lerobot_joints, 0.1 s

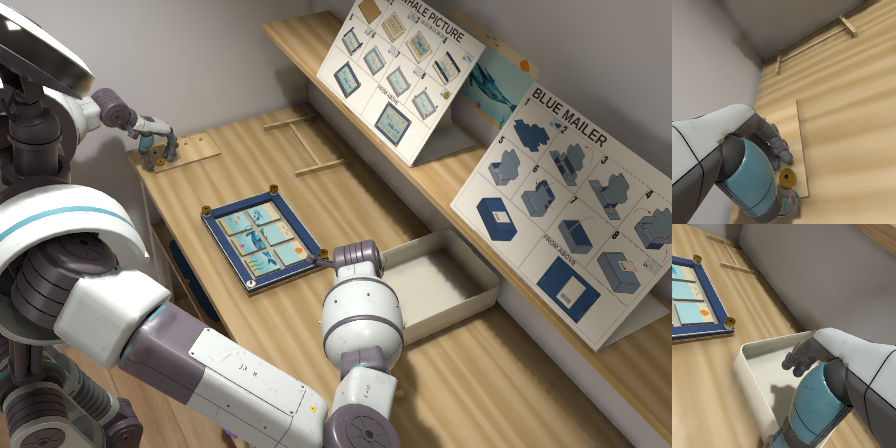R joints 68 52 -78 114 47 -52 33, 618 -120 134, 0 0 -100, 82 58 0, 110, tips 22 -7 153, 34 123 155, 9 123 155. L joints -21 46 29 102 47 -50 9, 421 687 32, 0 0 -100, -96 -28 0, 38, tips 21 -29 153, 34 -87 155, 9 -87 154. Torso joints 549. Base. Camera -25 -972 1342, 40 61 -68, 86 -51 5
{"right_j1.pos": 68.2, "right_j2.pos": 52.4, "right_j3.pos": -78.1, "right_j4.pos": 113.9, "right_j5.pos": 46.9, "right_j6.pos": -51.9, "right_j7.pos": 32.7, "right_grip.pos": 92, "right_thumb_x.pos": 21.7, "right_thumb_y.pos": -6.9, "right_thumb_z.pos": 153.3, "right_index_x.pos": 33.6, "right_index_y.pos": 123.3, "right_index_z.pos": 154.7, "right_middle_x.pos": 8.8, "right_middle_y.pos": 122.9, "right_middle_z.pos": 154.6, "left_j1.pos": -21.3, "left_j2.pos": 46.5, "left_j3.pos": 28.9, "left_j4.pos": 102.3, "left_j5.pos": 47.4, "left_j6.pos": -50.3, "left_j7.pos": 8.6, "left_grip.pos": 32, "left_thumb_x.pos": 21.4, "left_thumb_y.pos": -28.9, "left_thumb_z.pos": 153.2, "left_index_x.pos": 33.7, "left_index_y.pos": -86.9, "left_index_z.pos": 154.6, "left_middle_x.pos": 8.9, "left_middle_y.pos": -87.5, "left_middle_z.pos": 154.4, "t1.pos": 548.8, "forward.pos": 0.0, "left.pos": 0.0, "turn_left.pos": 0.0}

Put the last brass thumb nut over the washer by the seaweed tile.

{"right_j1.pos": 68.2, "right_j2.pos": 52.4, "right_j3.pos": -78.1, "right_j4.pos": 113.9, "right_j5.pos": 46.9, "right_j6.pos": -51.9, "right_j7.pos": 32.7, "right_grip.pos": 92, "right_thumb_x.pos": 21.5, "right_thumb_y.pos": -6.9, "right_thumb_z.pos": 153.3, "right_index_x.pos": 33.5, "right_index_y.pos": 122.8, "right_index_z.pos": 154.3, "right_middle_x.pos": 9.2, "right_middle_y.pos": 123.0, "right_middle_z.pos": 154.9, "left_j1.pos": -21.1, "left_j2.pos": 46.3, "left_j3.pos": 28.4, "left_j4.pos": 101.8, "left_j5.pos": 47.2, "left_j6.pos": -49.8, "left_j7.pos": 8.4, "left_grip.pos": 32, "left_thumb_x.pos": 21.6, "left_thumb_y.pos": -29.0, "left_thumb_z.pos": 153.2, "left_index_x.pos": 33.7, "left_index_y.pos": -87.0, "left_index_z.pos": 154.6, "left_middle_x.pos": 8.7, "left_middle_y.pos": -86.8, "left_middle_z.pos": 154.4, "t1.pos": 548.9, "forward.pos": 0.0, "left.pos": -0.1, "turn_left.pos": 0.0}
